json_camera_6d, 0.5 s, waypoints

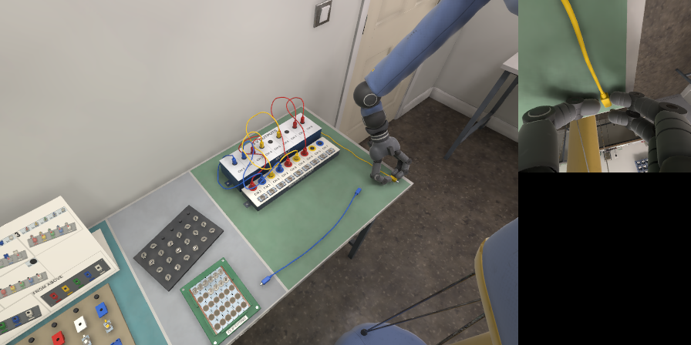R 514 25 1110, 43 83 37, 88 -48 5, 12, tips 0 -18 158, 15 17 159, -15 17 159. Base. Camera 921, -4 -61 -79
{"arm": {"position": [0.514, 0.025, 1.110], "rotation": [-0.219, -0.299, 0.929, 0.878, -0.476, 0.053], "gripper": 0.012, "thumb": [0.000, -0.018, 0.158], "index": [0.015, 0.017, 0.159], "middle": [-0.015, 0.017, 0.159]}, "base": [0.000, 0.000, 0.000]}

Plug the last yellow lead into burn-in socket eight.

{"arm": {"position": [0.514, 0.025, 1.110], "rotation": [-0.219, -0.299, 0.929, 0.878, -0.476, 0.054], "gripper": 0.005, "thumb": [0.000, -0.014, 0.159], "index": [0.015, 0.013, 0.160], "middle": [-0.015, 0.013, 0.160]}, "base": [0.000, 0.000, 0.000]}
